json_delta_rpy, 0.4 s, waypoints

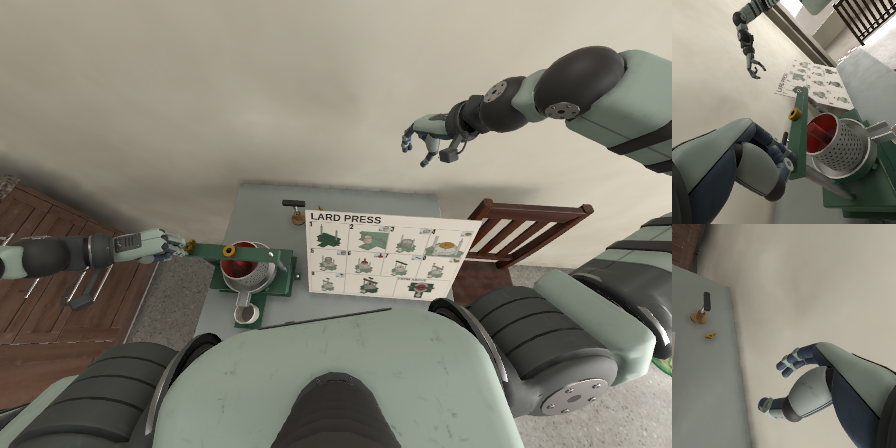R 448 -239 349, 0 0 -100, 91 42 0, 41, tips 13 13 105, 20 66 106, 6 65 105, -8 34 55. L 326 321 240, 9 -28 -95, -29 91 -30, 0, tips 18 -37 67, 14 -43 106, 5 -36 63, -8 -34 56. Base. Head -8 64. Camera 114 -9 738, 43 -6 -90, -14 -99 0

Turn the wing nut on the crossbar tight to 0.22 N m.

{"right": {"position": {"x": 0.0, "y": 0.4, "z": 0.1}, "rotation": {"roll": 0.0, "pitch": -0.2, "yaw": -0.5}, "thumb": {"thumb_x": 0.1, "thumb_y": 0.1, "thumb_z": 0.0}, "index": {"index_x": 0.9, "index_y": -0.3, "index_z": 0.0}, "middle": {"middle_x": 0.0, "middle_y": 0.3, "middle_z": 0.0}, "ring": {"ring_x": 0.0, "ring_y": 0.1, "ring_z": -0.7}}, "left": {"position": {"x": 25.3, "y": 7.7, "z": -0.9}, "rotation": {"roll": 0.8, "pitch": -1.1, "yaw": 0.5}, "thumb": {"thumb_x": 1.0, "thumb_y": -0.8, "thumb_z": 0.6}, "index": {"index_x": 0.0, "index_y": 3.1, "index_z": -1.0}, "middle": {"middle_x": 0.1, "middle_y": 0.2, "middle_z": -0.5}, "ring": {"ring_x": -0.1, "ring_y": 0.3, "ring_z": 0.4}}, "base": {"forward": -0.1, "left": 0.3, "turn_left": 0.0}, "head": {"pan": 0.0, "tilt": -0.1}}
